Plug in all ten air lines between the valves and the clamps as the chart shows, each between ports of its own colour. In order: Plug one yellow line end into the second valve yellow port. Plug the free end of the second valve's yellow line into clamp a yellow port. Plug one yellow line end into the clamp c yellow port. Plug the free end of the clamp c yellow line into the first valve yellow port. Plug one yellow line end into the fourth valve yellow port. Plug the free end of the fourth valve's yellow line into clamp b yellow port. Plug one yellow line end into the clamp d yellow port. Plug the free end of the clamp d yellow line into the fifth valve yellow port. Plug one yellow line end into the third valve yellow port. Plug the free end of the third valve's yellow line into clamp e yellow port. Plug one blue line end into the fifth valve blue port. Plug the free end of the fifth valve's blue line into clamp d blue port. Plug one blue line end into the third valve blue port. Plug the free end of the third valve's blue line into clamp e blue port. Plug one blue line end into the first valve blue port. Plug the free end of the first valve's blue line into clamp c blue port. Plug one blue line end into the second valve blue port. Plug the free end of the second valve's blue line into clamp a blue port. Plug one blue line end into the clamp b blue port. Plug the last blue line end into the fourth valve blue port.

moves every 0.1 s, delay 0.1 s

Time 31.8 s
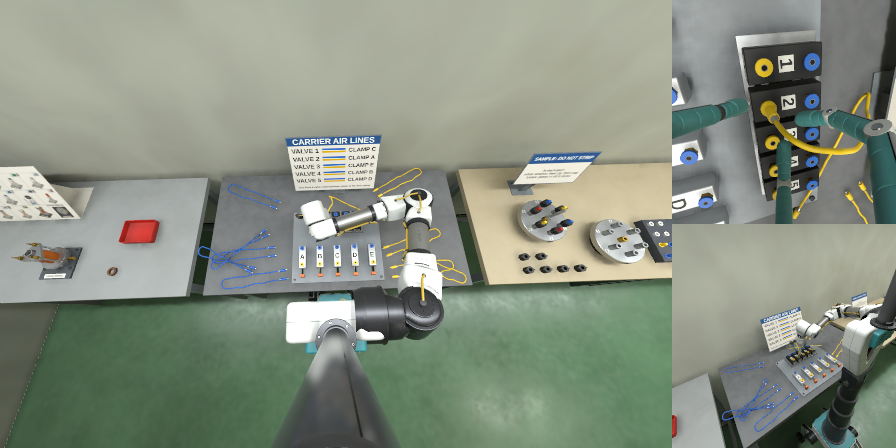C568 R485750357509595528552471580044t500453700i517510699m483510700e569681344 E498569

R499455499e501457511
R499450500e501450511
R499447499e501444509
R499447498e503443506
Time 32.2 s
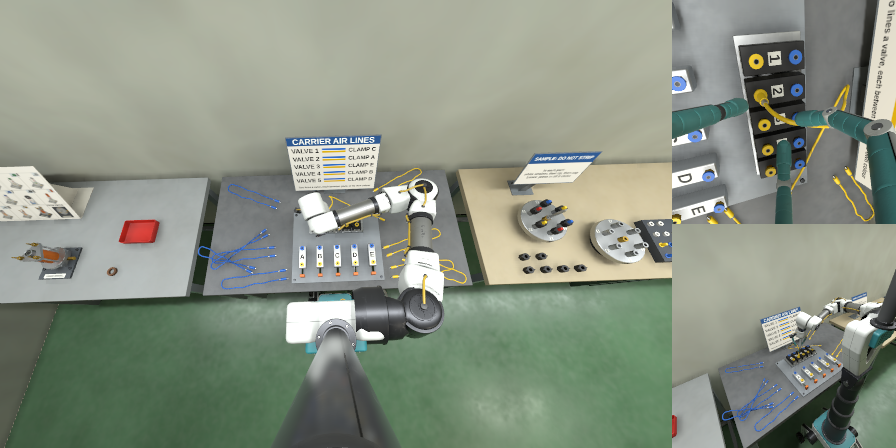C568 R485734357509595529552471580044t500453700i517510699m483510700e569665347 E498569

R499449498e502440504
R498456499e502451501
R499466499e502466499
R499479499e503485499
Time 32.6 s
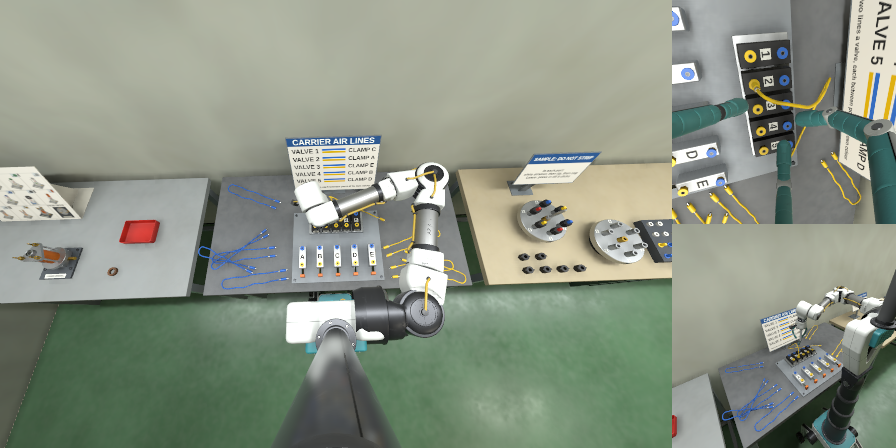C568 R485718357509595529552471580044t500453700i517510699m483510700e569648348 E498569

R499490499e502493499
Re503500500
hold
hold
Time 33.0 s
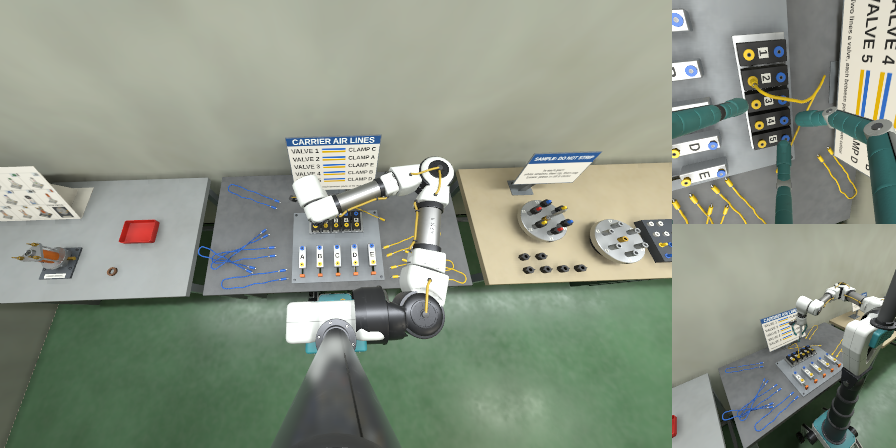C568 R485715357509596528553471580044t500453700i517510699m483510700e569647348 E498569

hold
hold
hold
B499497503
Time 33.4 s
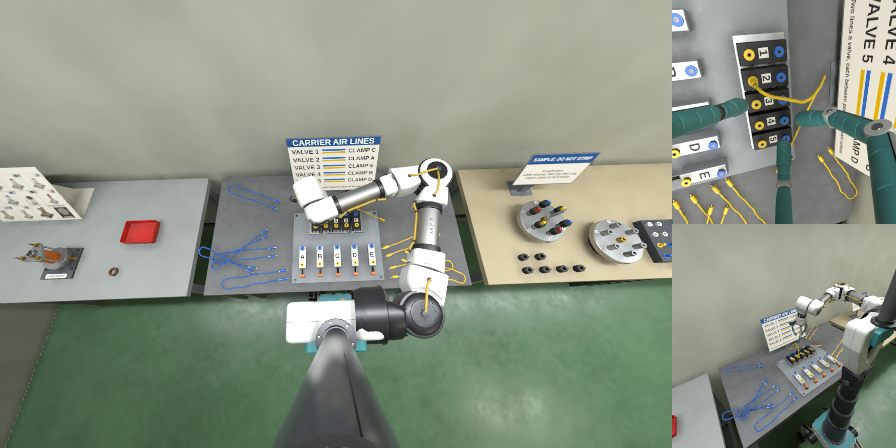C568 R485716357509596528552471580044t500453700i517510699m483510700e569648348 E498569

B497489513
B495477528
B492465543
B490455555
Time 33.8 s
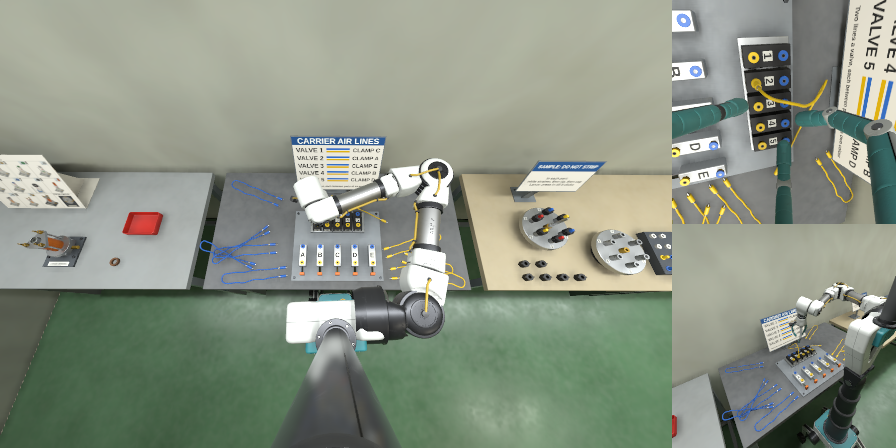C568 R488716357510595528552471580044t500453700i517510699m483510700e574648347 E498569

B489448564
B489443571
B488441575
B488441574
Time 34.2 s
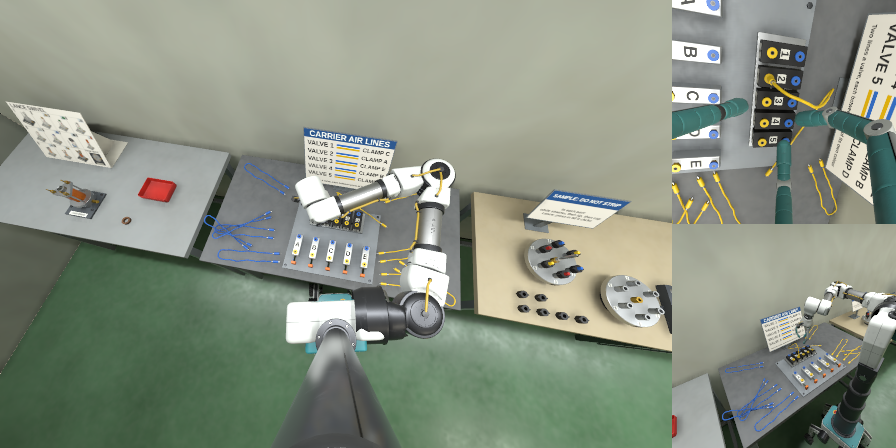C568 R488715358509595528553471580044t500453700i517510699m483510700e573648347 E498569

B489444571
B490450564
B491457555
B493466543
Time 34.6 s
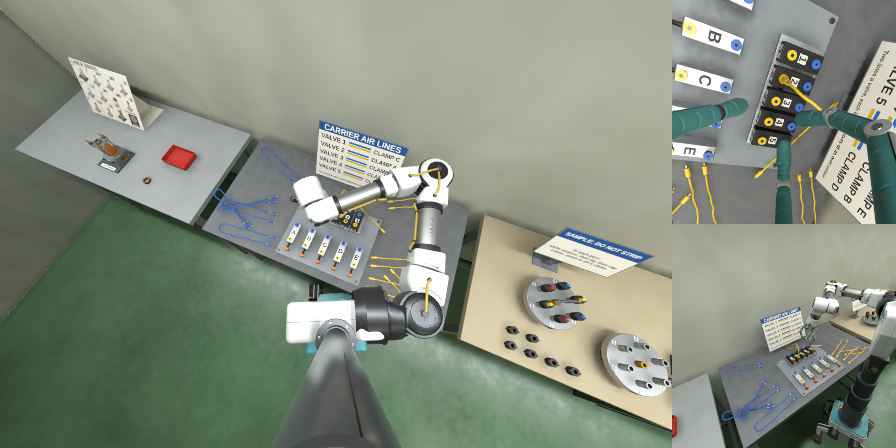C568 R485716358509596528553471580044t500453700i517510699m483510700e567648348 E498569

B495477529
B497490514
hold
hold
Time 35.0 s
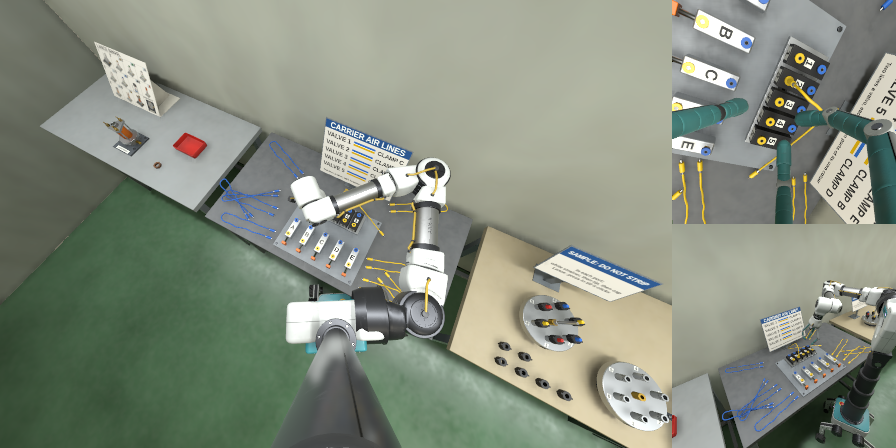C568 R482716357509596528553471580044t500453700i517510699m483510700e563648348 E498569

hold
hold
hold
hold
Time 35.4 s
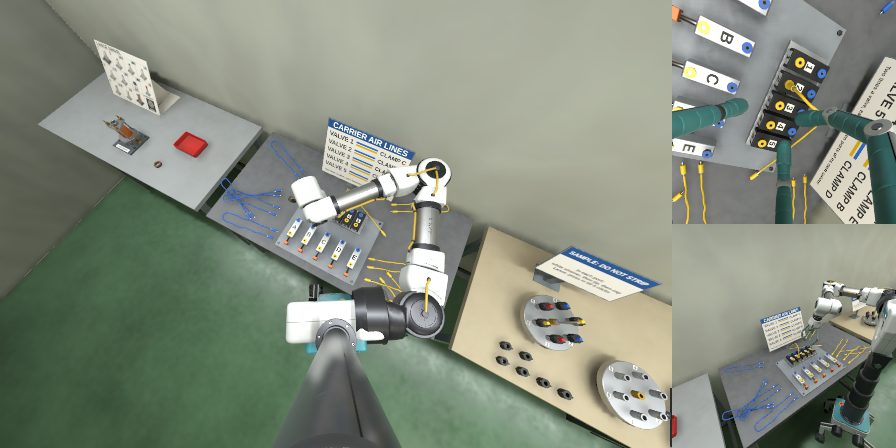C568 R485716357510595528552471580044t500453700i517510699m483510700e569648348 E498569

hold
hold
hold
R506499499499498501500
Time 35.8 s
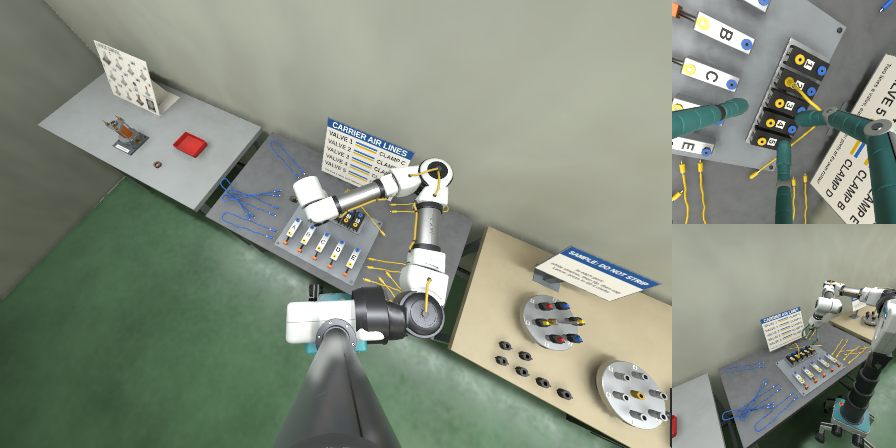C568 R485716357509596528553471580044t500453700i517510699m483510700e569648348 E498569

R514499499499495502500
R527500498498490503500
R537500498496487504500
R548500498495483505500
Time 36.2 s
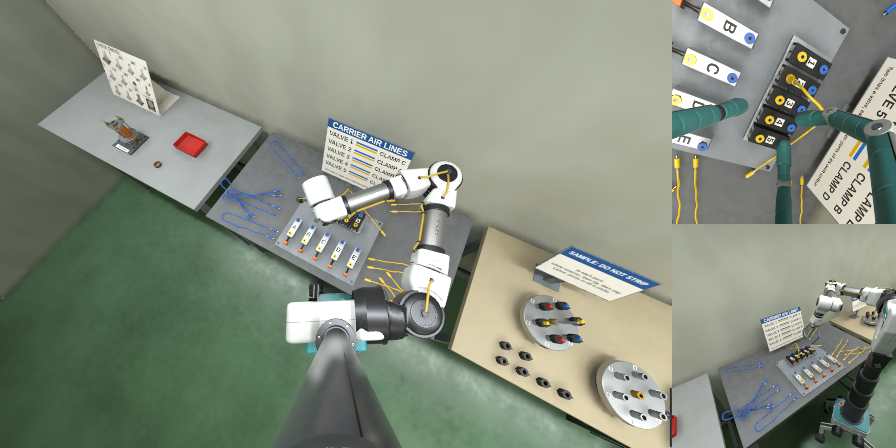C568 R493716357504596526545475585044t500453700i517510699m483510700e582649344 E498569

R555500499494481505500
R558501499493479505500
R559501499492479505500e573503447
R559501499492479505500
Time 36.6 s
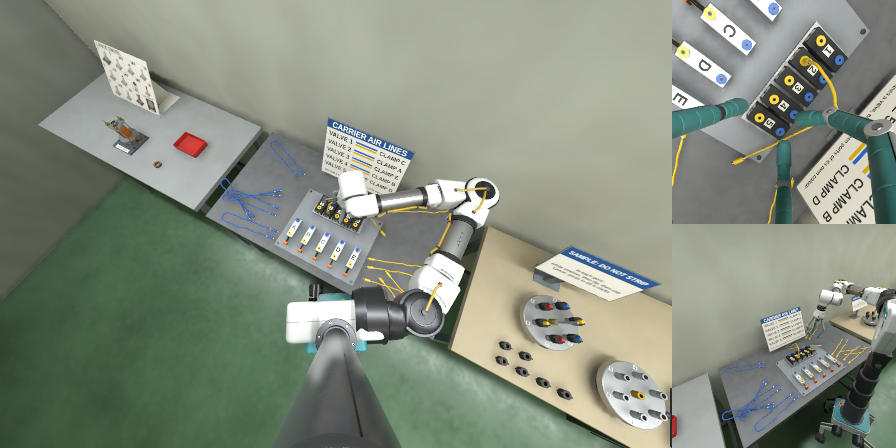C568 R509716357493598519528483595044t500453700i517510699m483510700e601652334 E498569

R559500500492479505500
R558500500492479504500
R558501500491479503500
R558502500491479502500
